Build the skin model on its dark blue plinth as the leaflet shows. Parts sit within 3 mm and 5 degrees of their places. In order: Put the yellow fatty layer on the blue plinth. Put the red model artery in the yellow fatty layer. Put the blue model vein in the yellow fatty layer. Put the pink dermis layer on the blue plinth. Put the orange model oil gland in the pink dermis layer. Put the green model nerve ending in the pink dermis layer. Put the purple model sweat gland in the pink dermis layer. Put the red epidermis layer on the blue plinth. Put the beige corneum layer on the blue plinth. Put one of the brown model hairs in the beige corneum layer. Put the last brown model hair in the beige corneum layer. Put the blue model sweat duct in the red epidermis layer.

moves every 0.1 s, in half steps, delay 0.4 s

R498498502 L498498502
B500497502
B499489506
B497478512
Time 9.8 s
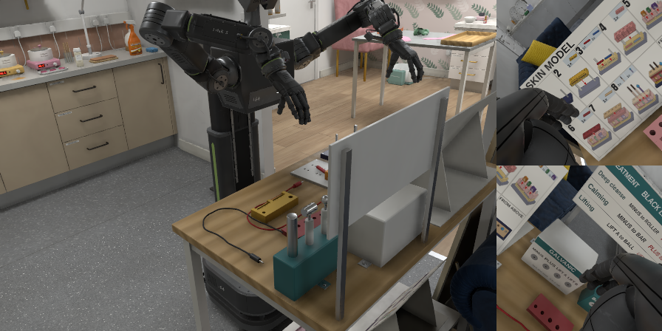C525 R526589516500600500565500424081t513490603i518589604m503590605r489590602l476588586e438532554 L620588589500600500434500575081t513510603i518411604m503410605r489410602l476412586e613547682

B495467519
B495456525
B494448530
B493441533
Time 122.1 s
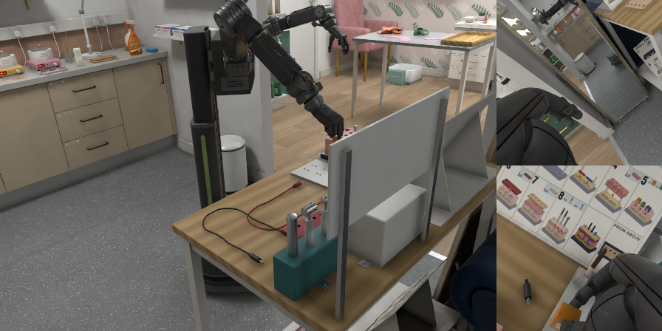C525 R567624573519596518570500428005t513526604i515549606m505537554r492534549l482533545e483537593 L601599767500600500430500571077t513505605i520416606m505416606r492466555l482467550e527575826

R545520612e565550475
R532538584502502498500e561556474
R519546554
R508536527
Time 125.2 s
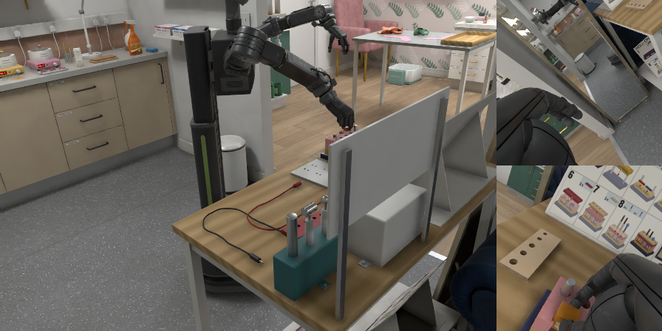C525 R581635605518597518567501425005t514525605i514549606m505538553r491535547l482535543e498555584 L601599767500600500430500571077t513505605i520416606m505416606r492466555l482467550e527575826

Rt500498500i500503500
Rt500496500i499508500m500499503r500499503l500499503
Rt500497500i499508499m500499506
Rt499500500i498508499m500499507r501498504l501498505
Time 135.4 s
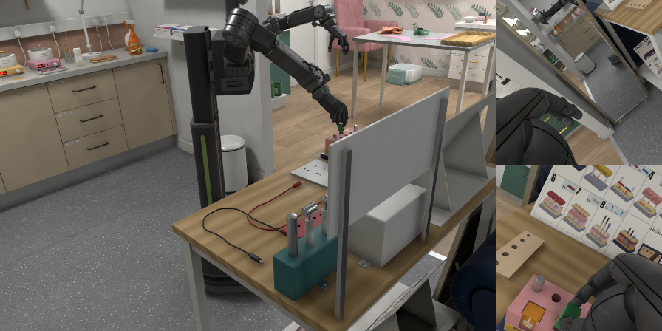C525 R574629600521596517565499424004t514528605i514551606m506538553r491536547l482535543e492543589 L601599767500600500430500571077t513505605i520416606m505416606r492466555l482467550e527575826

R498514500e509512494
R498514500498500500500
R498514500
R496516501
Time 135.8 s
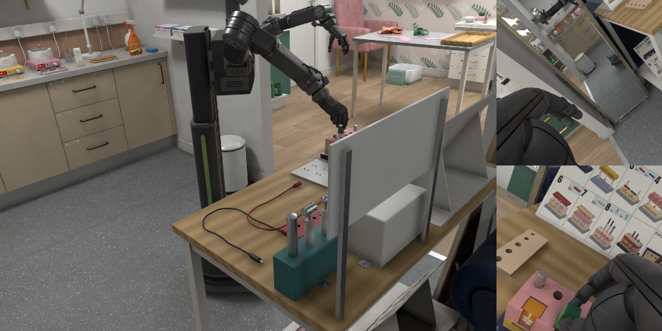C525 R574632600520597516568498427004t514528605i514551606m506538553r491536547l482535543e492545588 L601599767500600500430500571077t513505605i520416606m505416606r492466555l482467550e527575826

R498512500
hold
R498502500
hold
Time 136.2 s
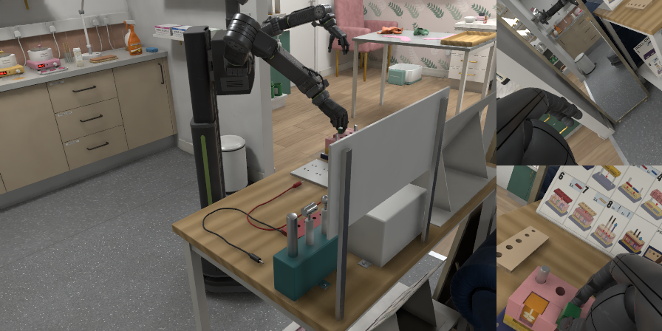C525 R574634600520597515568497427004t514528605i514551606m506538553r491536547l482535543e493547587 L601599767500600500430500571077t513505605i520416606m505416606r492466555l482467550e527574826

hold
Rt501509498i500490497
Rt500503499i500497499
Rt500499500i500501500
Rt500499500i501502500
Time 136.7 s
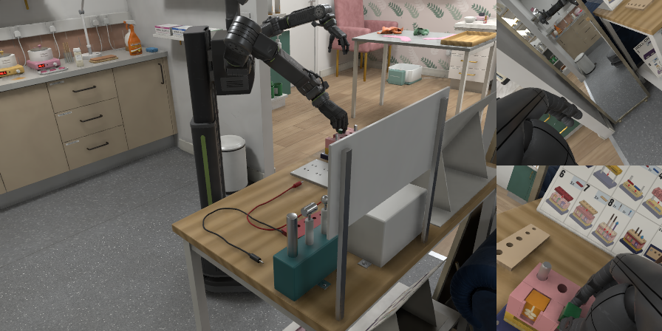C525 R574635600520597515568497427004t514528605i514551606m506538553r491536547l482535543e494548586 L601599767500600500430500571077t513505605i520416606m505416606r492466555l482467550e527575826

Rt500498500i500502500
Rt500498500i500503500
Rt500495500i500506500m500499502r500500501l500500501
Ri499506499m500500505r500500503l501498502
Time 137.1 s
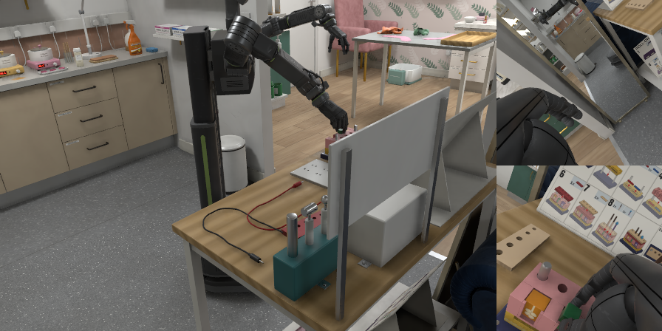C525 R574635600520597515568497427007t514526605i514553606m506538553r491536547l482535543e494548586 L601599767500600500430500571077t513505605i520416606m505416606r492466555l482467550e527575826

Rt499497499m500500505r500499503l501498505
Ri499501499m500500505r500498505l500499503
Ri499499500m500500505r500500503l500500502
Ri500498500m500499504r500501503l500500501
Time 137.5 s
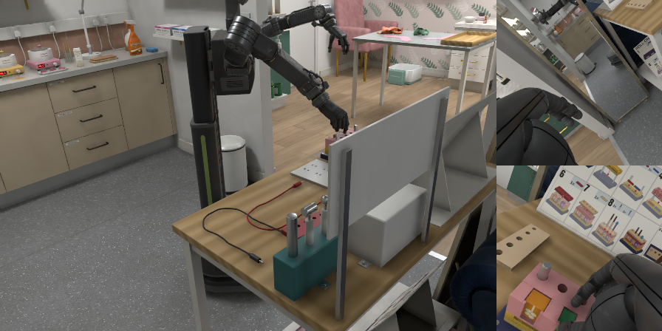C525 R574635600520597515568497427012t514522605i514558606m506537555r491536548l482535544e494548586 L601599767500600500430500571077t513505605i520416606m505416606r492466555l482467550e527575826

Rm500500502r500500502l500500501
Ri500499500m500500501r500500502l500500501
Rl500500501
Rr500500501l501500501
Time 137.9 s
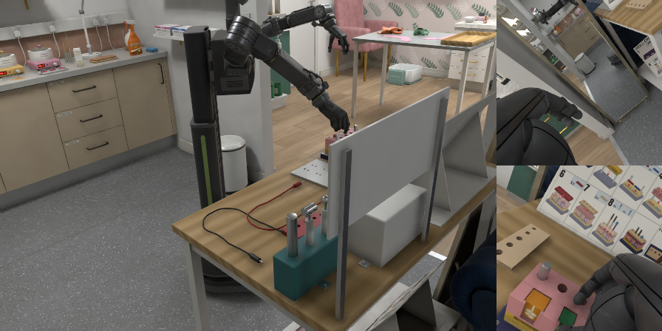C525 R574635600520597515568497427014t513521604i513558605m506537561r491535552l482533547e494548586 L601599767500600500430500571077t513505605i520416606m505416606r492466555l482467550e527574826

Rl501500501
R497492496r500499501l501500501
R495470485l500500501
R494450464498498502500
R493444430495496507500e489424546
R490456400493494509500e502426550
R489472380491492510500e518440546
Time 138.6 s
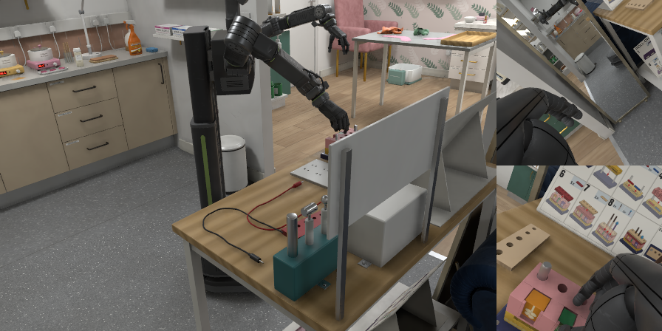C525 R574634600520597515568497427013t513521604i513558605m506537562r491534555l482533549e493547587 L601599767500600500430500571077t513505605i520416606m505416606r492466555l482467550e527575826

R489488370489492510500e535456539
R488498366487492510500
R488504364488494512500
R486506364487494510500
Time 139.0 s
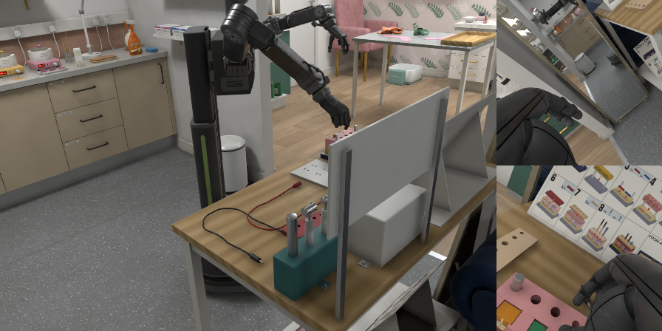C525 R573627587516598513570498429013t513521604i513558605m506537562r491534555l482533550e492536594 L601599767500600500430500571077t513505605i520416606m505416606r492466555l482467550e527575826

R488508364487494510500
R488512366487492510500
R487522370487492510500
R489536380489492510500
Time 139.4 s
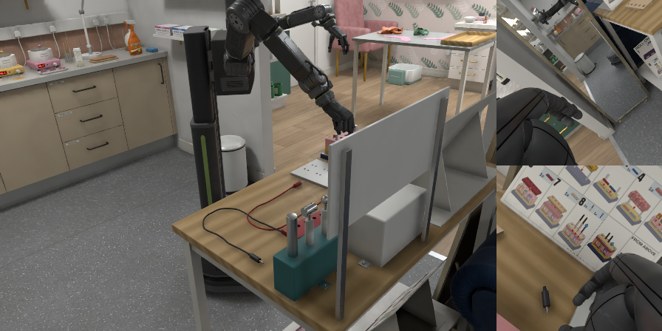C525 R571627568510599509573499432013t513521604i513558605m506537562r491534555l482533550e502531600 L601599767500600500430500571077t513505605i520416606m505416606r492466555l482467550e527575826

R487550395489494508500
R489560421
R490562449494500503500
R494546475
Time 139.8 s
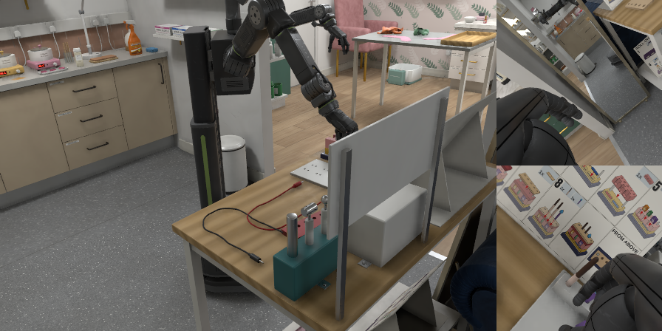C525 R570630547504600504576499435013t513521604i513558605m506537562r491534555l482533550e518537602 L601599767500600500430500571077t513505605i520416606m505416606r492466555l482467550e527575826

hold
R498510498498500500500
hold
hold
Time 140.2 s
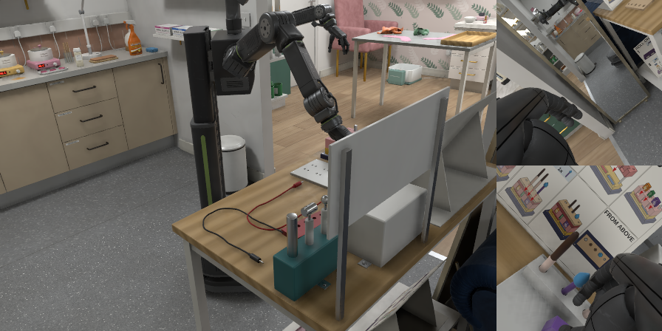C525 R569639535501600500578500437013t513521604i513558605m506537562r491534555l482533550e520547596 L601599767500600500430500571077t513505605i520416606m505416606r492466555l482467550e527575826

hold
R498512502500502500500
R498524502498504500500
R496534503
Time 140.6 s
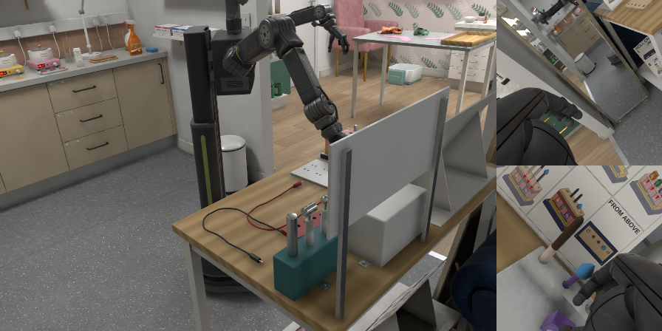C525 R568641534500600499578499437013t513521604i513558605m506537562r491534555l482533550e520548595 L601599767500600500430500571077t513505605i520416606m505416606r492466555l482467550e527575826

R496532503
R496522503
hold
hold
hold
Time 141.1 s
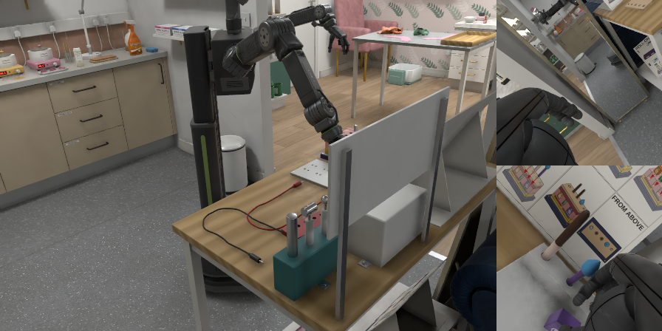C525 R568645534500600499577499436013t513521604i513558605m506537562r491534555l482533550e519551593 L601599767500600500430500571077t513505605i520416606m505416606r492466555l482467550e527575826

hold
R498498500t500504500i500496500
hold
Ri500496500
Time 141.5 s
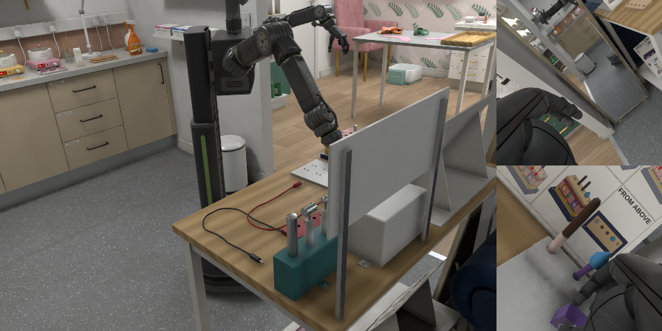C525 R568647534500600499576499435013t513521604i513558605m506537562r491534555l482533550e518552592 L601599767500600500430500571077t513505605i520416606m505416606r492466555l482467550e527575826

Rt500503500i500496500
Rt500503500i500496500
Rt500503500i501495500
Rt500499500i500499500
Rt500504499i501495498
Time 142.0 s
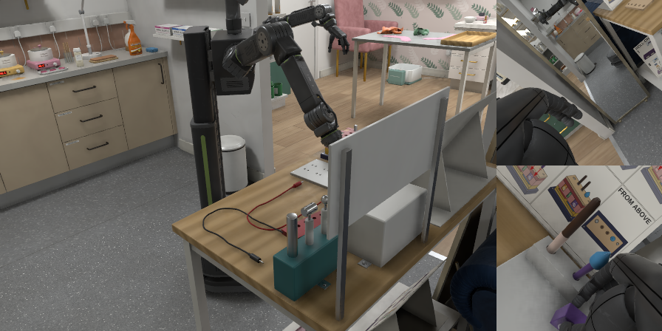C525 R568647534500600499576499435008t513525604i513554605m506537562r491534555l482533550e518552592 L601599767500600500430500571077t513505605i520416606m505416606r492466555l482467550e527575826

Rt500509497i501491496m500500498r500500497l501500498
Rt501512496i502489496m500500497
hold
Rm500500497r500500498l501500498
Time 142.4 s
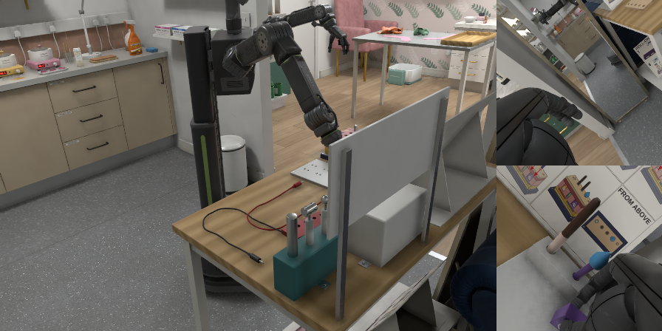C525 R568647534500600499576499435006t513525604i513551605m506537562r491534555l482533550e518552592 L601599767500600500430500571077t513505605i520416606m505416606r492466555l482467550e527575826

Rm500500497r500500498
Rr500500498l500500498
Rm500500497r500500498l500500498
hold
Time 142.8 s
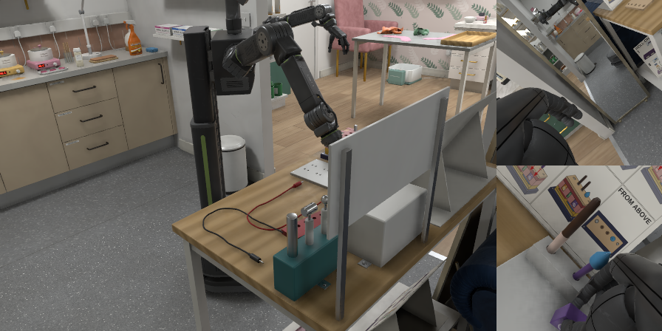C525 R568647534500600499576499435004t513527604i514550605m506537559r491534553l482533547e518552592 L601599767500600500430500571077t513505605i520416606m505416606r492466555l482467550e527575826

Rm500500498r500500498l500501498
R499482506m500500498r500501498
R498454512
R497428533500502500500
R498412563500504500500
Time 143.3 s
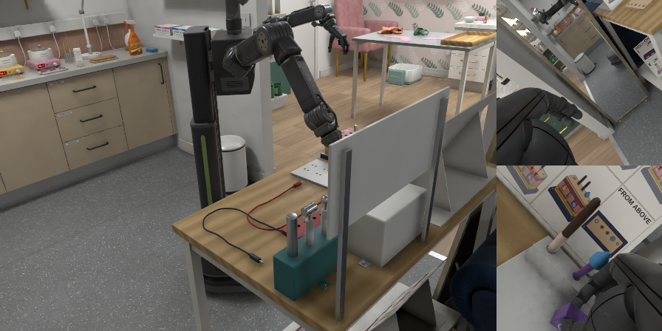C525 R568647534500600499576499435004t513527604i514551605m506537555r492534550l482533545e518552592 L601599767500600500430500571077t513505605i520416606m505416606r492466555l482467550e527575826

R497412594500508500500t502510498m500501499r500501499l500501499
R497422616498510500500
R495436629498510500500
R494450637498510502500e429436526
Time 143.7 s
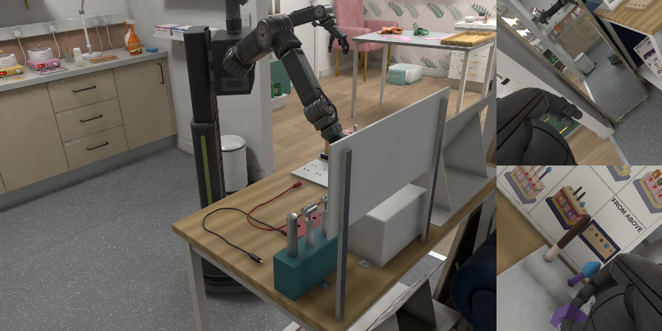C525 R568639538500600498576499435004t513527604i514551605m506537553r492535548l482534544e518544596 L601599767500600500430500571077t513505605i520416606m505416606r492466555l482467550e527575826

R495460641500510502500e425458510
R495468643500510502500e424480494
R495470645500510502500e430498483
R495472645498510502500e441514473
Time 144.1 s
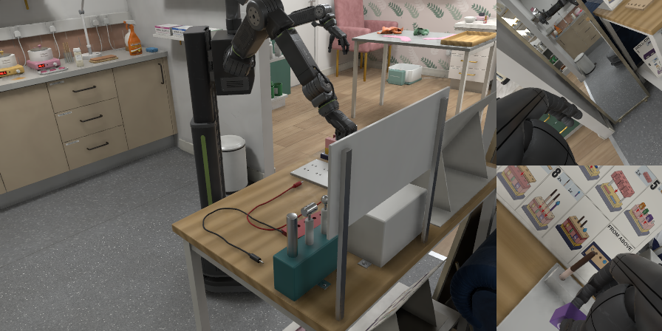C525 R569628556501600497572497431005t513527604i514550605m506538553r492535548l482535543e508531602 L601599767500600500430500571077t513505605i520416606m505416606r492466555l482467550e527575826

R496480636498510502500e460530464
R497500618500508502500e490538465
R498522587500506502500
R498542551
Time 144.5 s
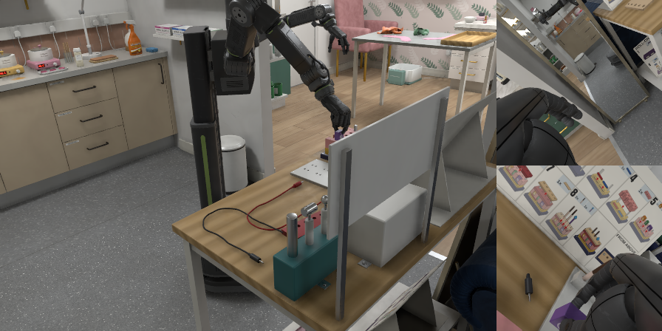C525 R568623578500600496568497427005t513527604i514550605m506538553r492535548l482535543e496529601 L601599767500600500430500571077t513505605i520416606m505416606r492466555l482467550e527575826

R498544525
hold
hold
hold
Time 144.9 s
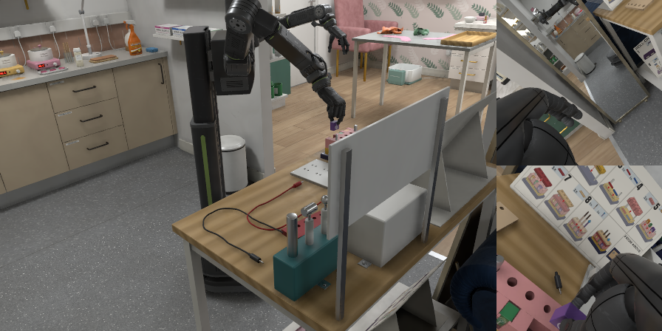C525 R568625593499600495565497424005t514527604i514550605m506538553r492535548l482535543e496534596 L601599767500600500430500571077t513505605i520416606m505416606r492466555l482467550e527575826

hold
hold
hold
R500502500500498502500
